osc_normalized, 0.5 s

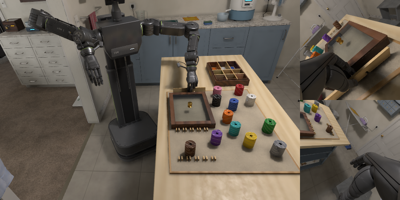R 503 -265 270, 0 0 -100, 100 0 0, 81, tips 13 -10 103, 18 89 104, 3 90 105, -11 90 102, -24 88 86. L 533 260 42, -1 0 -100, -89 46 0, 4, tips 13 -29 105, 20 -45 106, 5 -47 105, -8 -34 56, -18 -32 50. Base. Camera 1374 -367 723, -75 31 -59, 43 90 -7

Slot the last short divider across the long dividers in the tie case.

[0.000, 0.000, 0.000, 0.000, 0.000, 0.000, -1.00, 0.000, 0.000, 0.000, 0.000, 0.000, 0.000, 0.000, 0.000, 0.000, 0.000, 0.000, 0.000, 0.000, 0.000, 0.000, -0.035, 0.115, 0.377, 0.000, 0.000, 0.000, 1.00, 0.006, -0.065, -0.021, -0.005, 0.010, -0.010, -0.001, 0.030, -0.013, 0.000, 0.000, -0.021, 0.005, -0.002, -0.015, 0.000, 0.000, 0.000]
